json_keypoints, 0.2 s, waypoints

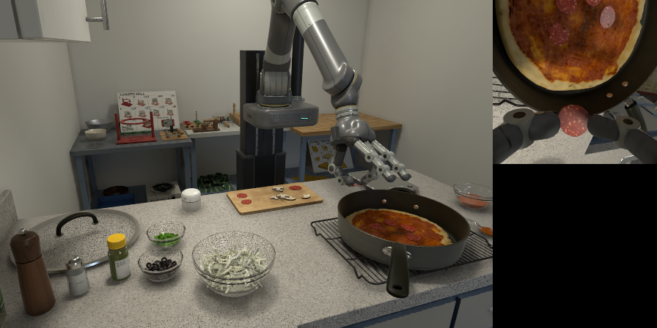R 735 -33 1076, 45 -1 -89, 85 29 43, 25, tips 0 -26 158, 30 115 165, 0 22 160, -30 116 165. Base. Camera 1430 -557 1415, -90 28 -33, 30 95 0
{"arm": {"points": [680.4, -31.3, 1182.5, 715.5, -39.5, 1065.9, 754.1, -26.3, 1085.3], "thumb": [0.0, -26.3, 158.1], "index": [30.3, 114.5, 164.9], "middle": [0.0, 22.2, 160.1], "ring": [-30.3, 115.6, 164.6]}, "base": [0.0, 0.0, 0.000]}

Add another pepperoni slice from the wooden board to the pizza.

{"arm": {"points": [755.3, 0.6, 1163.3, 756.1, -3.9, 1041.5, 794.9, 11.6, 1048.6], "thumb": [0.0, -24.7, 157.5], "index": [30.3, 114.6, 164.9], "middle": [0.0, 20.0, 158.9], "ring": [-30.3, 115.6, 164.7]}, "base": [0.2, 0.0, 0.000]}
